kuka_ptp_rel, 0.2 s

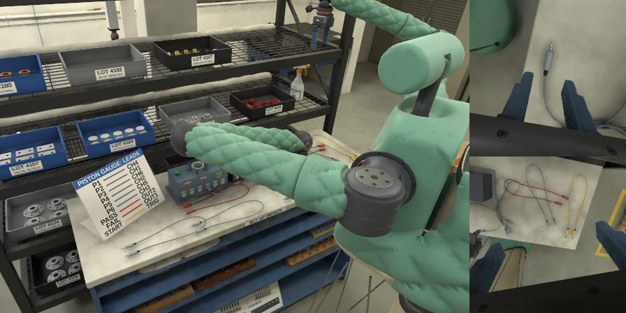R joints 159 75 -135 105 -70 108 -154, 599 -590 552, 0 0 -100, 0 -100 0, 110. L joints 89 5 -110 119 -101 77 5, 449 -182 69, 2 7 -100, 93 -36 -1, 35. Torso joints 786. Camera -20 901 957, 49 -68 -55, -80 -60 3

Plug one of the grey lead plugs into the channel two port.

L: PTP_REL {A1 -0.60, A2 -0.32, A3 -0.59, A4 -0.29, A5 -0.91, A6 -0.28, A7 0.44}
